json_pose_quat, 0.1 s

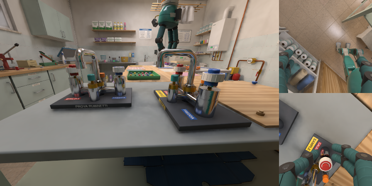R 393 -456 1033, 1 -3 -100, -10 -99 3, 25, tips 0 -22 146, 12 21 147, -12 20 147. L 301 380 1116, 0 0 -100, 0 -100 0, 126, tips 0 75 145, 12 -74 147, -12 -74 147. Base. Head -46 20. Camera 168 -67 1014, 65 -68 -34, -72 -70 0
{"right": {"position": [0.393, -0.456, 1.033], "rotation": [0.017, 0.999, -0.051, 0.005], "gripper": 0.025, "thumb": [0.000, -0.022, 0.146], "index": [0.012, 0.021, 0.147], "middle": [-0.012, 0.020, 0.147]}, "left": {"position": [0.301, 0.380, 1.116], "rotation": [0.001, -1.000, 0.000, -0.002], "gripper": 0.126, "thumb": [0.000, 0.075, 0.145], "index": [0.012, -0.074, 0.147], "middle": [-0.012, -0.074, 0.147]}, "base": [0.000, 0.000, 0.000], "head": [-0.802, 0.349]}

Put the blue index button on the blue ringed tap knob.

{"right": {"position": [0.358, -0.506, 1.023], "rotation": [0.020, 0.998, -0.053, 0.002], "middle": [-0.012, 0.020, 0.146]}}
